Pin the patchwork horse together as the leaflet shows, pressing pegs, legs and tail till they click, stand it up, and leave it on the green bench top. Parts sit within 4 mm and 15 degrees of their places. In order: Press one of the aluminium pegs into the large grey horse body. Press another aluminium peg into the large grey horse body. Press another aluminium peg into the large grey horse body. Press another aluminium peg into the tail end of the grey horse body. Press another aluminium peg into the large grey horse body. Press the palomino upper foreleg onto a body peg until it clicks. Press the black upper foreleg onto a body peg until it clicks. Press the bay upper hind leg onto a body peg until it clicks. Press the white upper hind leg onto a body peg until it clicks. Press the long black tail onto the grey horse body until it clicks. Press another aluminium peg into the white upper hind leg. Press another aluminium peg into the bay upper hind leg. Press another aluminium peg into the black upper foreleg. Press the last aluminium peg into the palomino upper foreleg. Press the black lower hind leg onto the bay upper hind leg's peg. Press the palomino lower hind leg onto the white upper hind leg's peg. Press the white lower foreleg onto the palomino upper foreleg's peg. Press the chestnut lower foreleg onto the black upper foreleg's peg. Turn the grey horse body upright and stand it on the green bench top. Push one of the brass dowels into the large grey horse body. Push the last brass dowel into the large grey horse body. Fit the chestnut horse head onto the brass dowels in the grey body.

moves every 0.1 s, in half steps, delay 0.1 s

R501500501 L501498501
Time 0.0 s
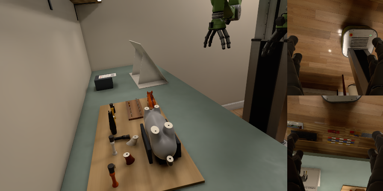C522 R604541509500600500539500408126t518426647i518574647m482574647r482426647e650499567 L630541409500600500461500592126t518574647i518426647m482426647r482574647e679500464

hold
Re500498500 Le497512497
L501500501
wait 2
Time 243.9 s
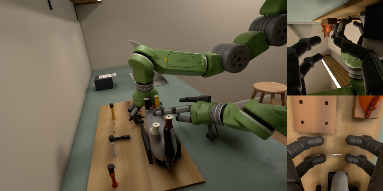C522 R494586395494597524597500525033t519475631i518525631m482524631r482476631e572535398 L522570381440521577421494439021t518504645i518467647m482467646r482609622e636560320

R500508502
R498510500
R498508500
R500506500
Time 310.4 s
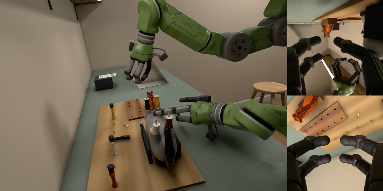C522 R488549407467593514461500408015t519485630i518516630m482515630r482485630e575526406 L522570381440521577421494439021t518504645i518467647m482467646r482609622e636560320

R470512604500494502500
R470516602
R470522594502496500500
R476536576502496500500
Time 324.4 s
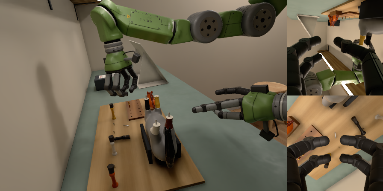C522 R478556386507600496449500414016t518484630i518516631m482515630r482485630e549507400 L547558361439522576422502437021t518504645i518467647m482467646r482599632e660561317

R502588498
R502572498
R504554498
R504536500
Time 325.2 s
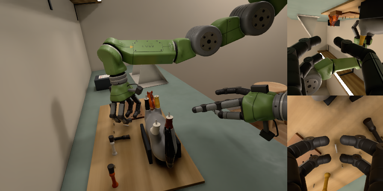C522 R478581386508600496448501414016t518484630i518516631m482515630r482485630e550518400 L547558361439522576422502437021t518504645i518467647m482467646r482599632e660561317

hold
hold
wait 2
R506496498
hold
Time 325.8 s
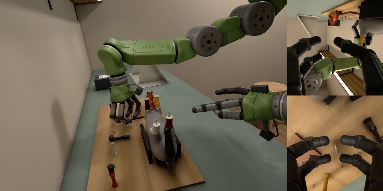C522 R478581386508600496448500414016t518484630i518516631m482515630r482485630e550518400 L547558361439522576422502437021t518504645i518467647m482467646r482599632e660561317

R506496498
hold
hold
hold
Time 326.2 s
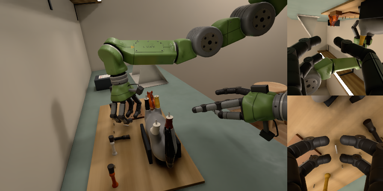C522 R478581386507600496448500414016t518484630i518516631m482515630r482485630e550518400 L547558361439522576422502437021t518504645i518467647m482467646r482599632e660561317

R504504498498504500500
R504510496498506500500
R504518496500506500500
R504520496
R504520496500502500500
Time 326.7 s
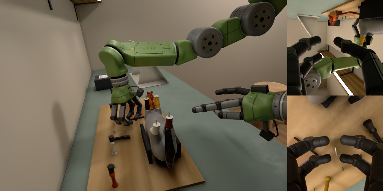C522 R479584385508600495445500416016t518484630i518516631m482515630r482485630e551520400 L547558361439522576422502437021t518504645i518467647m482467646r482599632e660561317

R504516498
R504510500
R504504500
R502500500
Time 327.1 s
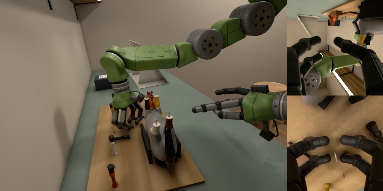C522 R479587385508600495445500417016t518484630i518516631m482515630r482485630e551520400 L547558361439522576422502437021t518504645i518467647m482467646r482599632e660561317

hold
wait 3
R504500498
R504504498
R504508500
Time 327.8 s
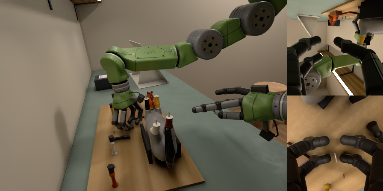C522 R479587385508600495445500417016t518484630i518516631m482515630r482485630e551521400 L547558361439522576422502437021t518504645i518467647m482467646r482599632e660561317

R502506500
hold
Rm500501501
Rr500499501
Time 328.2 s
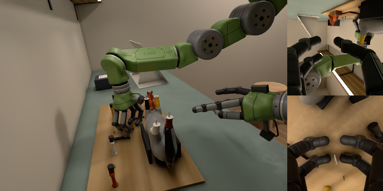C522 R479588385507600495445500417016t518484630i518516631m482515630r482485630e551521400 L547558361439522576422502437021t518504645i518467647m482467646r482599632e660561317

Rt500503500i500497500m500498501r500502501
Rt500505500i500495500m500496501r500504501
Ri500495500
Rt500504500i500495499m500495500r500505500
Rt500503500i500494499m500495500r500505500
Rt500503500i500495500
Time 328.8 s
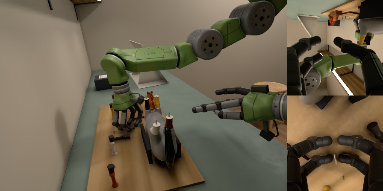C522 R479588385507600495445500417006t518489630i518511631m482511630r482489630e551521400 L547558361439522576422502437021t518504645i518467647m482467646r482599632e660561317

Rt500504500i500495500m500496501r500504501
Rt500504500m500496501r500504501
Rt500504500m500500501r500499501
Rt500500499i500497499m500498499r500502499
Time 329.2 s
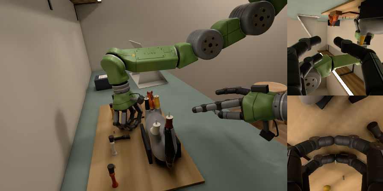C522 R479588385507600495445500417000t518493631i518506631m482507631r482492631e551521400 L547558361439522576422502437021t518504645i518467647m482467646r482599632e660561317

Rt501500499i500496498m500497498r500503498
Rt501500498i500496497
hold
hold
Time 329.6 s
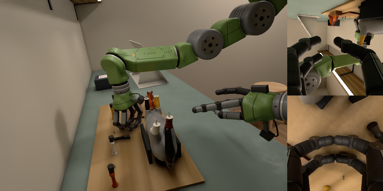C522 R479588385507600495445500417000t519492630i518505630m482507630r482492630e551521400 L547558361439522576422502437021t518504645i518467647m482467646r482599632e660561317

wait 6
R504500502
R504494500
R504488500
R502482500i500498499
R502480500
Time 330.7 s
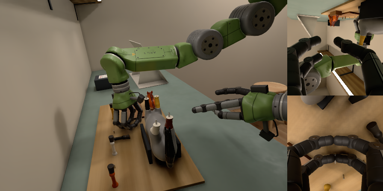C522 R479587385508600495445500417000t519492630i518505630m482507631r482492631e551521400 L547558361439522576422502437021t518504645i518467647m482467646r482599632e660561317

R502478502
R502476502
R500470502
R500468500
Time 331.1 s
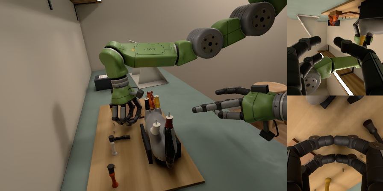C522 R479582385508600495445500417000t519492630i518505630m482507631r482492631e551520400 L547558361439522576422502437021t518504645i518467647m482467646r482599632e660561317

R502480500
hold
R504498500
hold
R502496500
R502484500500498502500
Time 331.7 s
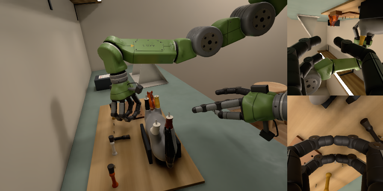C522 R479579385508600495445500417000t519492630i518505630m482507631r482492631e550518400 L547558361439522576422502437021t518504645i518467647m482467646r482599632e660561317

R504472500500492502500
R504474504500476506500
R504484506497460508500
R503490508497448510500
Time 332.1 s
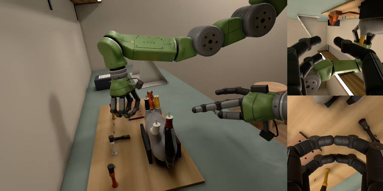C522 R478575385506600495452498412000t519492630i518505630m482507631r482492631e551518400 L547558361439522576422502437021t518504645i518467647m482467646r482599632e660561317

R501490508497442510500
R501488508497440512500
R501488508497440512500
R503488508497440512500
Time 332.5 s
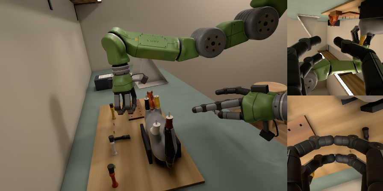C522 R478573387500600494492494401000t519492630i518505630m482507631r482492631e554520402 L547558361439522576422502437021t518504645i518467647m482467646r482599632e660561317

R503488508497440512500t500501499
R501488508497440512500
R501488508499440512500
R501488508497440512500
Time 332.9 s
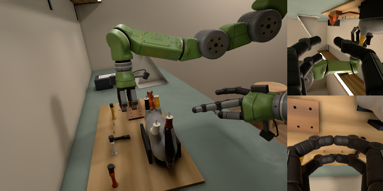C522 R478571389495599490536493407000t519492630i518505630m482507631r482492631e557522404 L547558361439522576422502437021t518504645i518467647m482467646r482599632e660561317

R503490508497440512500
R501488510497440512500
R501488510499440512500
R501490508503440510500
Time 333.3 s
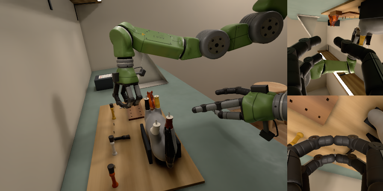C522 R478569391492599485573496432000t519492630i518505630m482507631r482492631e559522406 L547558361439522576422502437021t518504645i518467647m482467646r482599632e660561317

R501492508511442511500e502484498 Le496500500
R502494506517444511500
R504496504523446512500
R504498504527446512500
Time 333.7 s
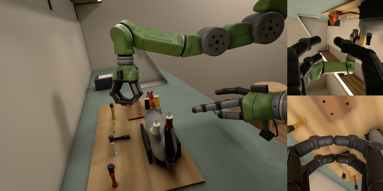C522 R477567393490599488595506470000t519492630i518505630m482507631r482492631e560520406 L547558361439522576422502437021t518504645i518467647m482467646r482599632e660561317

R504498504527448512500
R502498504527448512500
R502498504527450512500
R502498504517470507500
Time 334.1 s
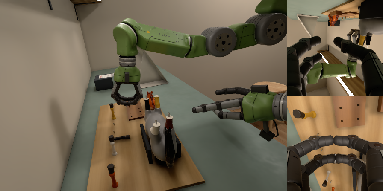C522 R477567394483598502598517511000t519492630i518505630m482507631r482492631e563521403 L547558361439522576422502437021t518504645i518467647m482467646r482599632e660561317

R502498500506490502500
R502498500
hold
hold
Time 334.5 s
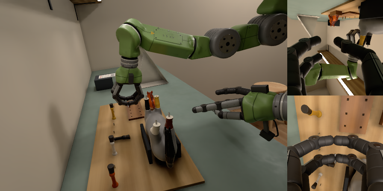C522 R477567395479598507595518526000t519492630i518505630m482507631r482492631e565522402 L547558361439522576422502437021t518504645i518467647m482467646r482599632e660561317

hold
R504498502512478505500
R504498504523456510500
R504500506529448512500
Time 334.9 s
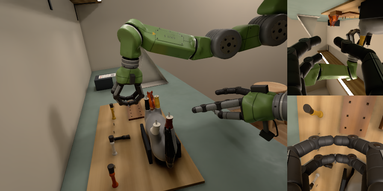C522 R477567395476597510591519537000t519492630i518505630m482507631r482492631e566522402 L547558361439522576422502437021t518504645i518467647m482467646r482599632e660561317

R504498506529446514500
R504500506529446514500
R504500506529448512500
R502500506529448512500
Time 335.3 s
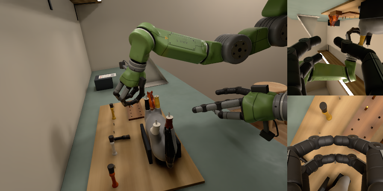C522 R477567397461590518566514573000t519492630i518505630m482507631r482492631e574527401 L547558361439522576422502437021t518504645i518467647m482467646r482599632e660561317

R501500508527450516500
R503502508526458522500
R505504508526468530500
R505506508525480540500
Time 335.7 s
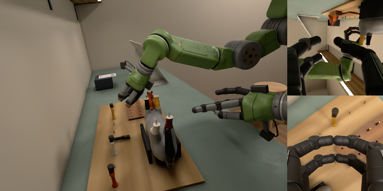C522 R477567399443580519537504593000t519492630i518505630m482507631r482492631e584534403 L547558361439522576422502437021t518504645i518467647m482467646r482599632e660561317

R505508510522488550500
R505510510518494556500
R505512510515496559500
R505512510517498562500
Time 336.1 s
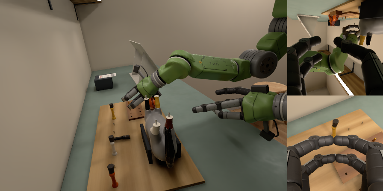C522 R476568401417551524528500596000t519492630i518505630m482507631r482492631e600544405 L547558361439522576422502437021t518504645i518467647m482467646r482599632e660561317

R505514508517498560500
R504516504512496547500
R502520502508496531500
R500522500503498516500
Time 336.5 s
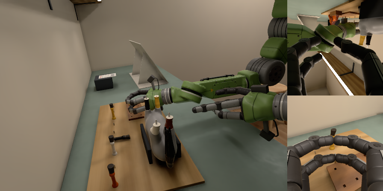C522 R477571403404515525525500597000t519492630i518505630m482507631r482492631e610554408 L547558361439522576422502437021t518504645i518467647m482467646r482599632e660561317

R500520500
R502514500
R502508500
hold
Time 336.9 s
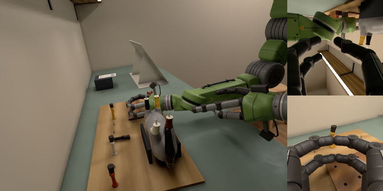C522 R477575403404511525525500597000t519492630i518505630m482507631r482492631e610556408 L547558361439522576422502437021t518504645i518467647m482467646r482599632e660561317

hold
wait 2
R502502500
R502506500
R502506500
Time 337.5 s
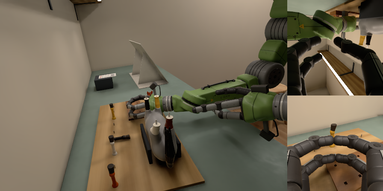C522 R477575403404511525525500597000t519492630i518505630m482507631r482492631e610556407 L547558361439522576422502437021t518504645i518467647m482467646r482599632e660561317

R502504500
R502504500
hold
hold
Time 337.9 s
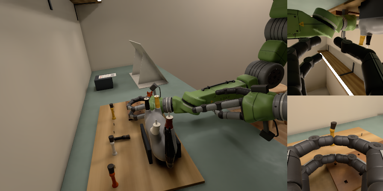C522 R476577403404511525525500597000t519492630i518505630m482507631r482492631e610557407 L547558361439522576422502437021t518504645i518467647m482467646r482599632e660561317

hold
R502500500
hold
R504502500
R504502500
R502502500
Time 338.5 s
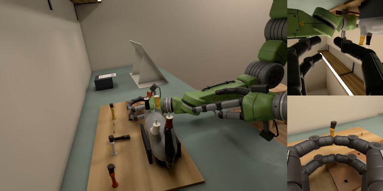C522 R477577403404511525525500597000t519492630i518505630m482507631r482492631e610557407 L547558361439522576422502437021t518504645i518467647m482467646r482599632e660561317

R502502500
hold
hold
R502498498
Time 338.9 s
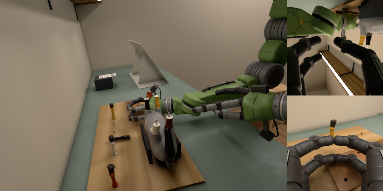C522 R477578403404511525525500597000t519492630i518505630m482507631r482492631e610557407 L547558361439522576422502437021t518504645i518467647m482467646r482599632e660561317

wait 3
R502500500
hold
R502502500
hold
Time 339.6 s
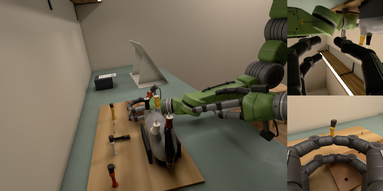C522 R477578403404511525525500597000t519492630i518505630m482507631r482492631e610557407 L547558361439522576422502437021t518504645i518467647m482467646r482599632e660561317

R502502500
hold
hold
hold
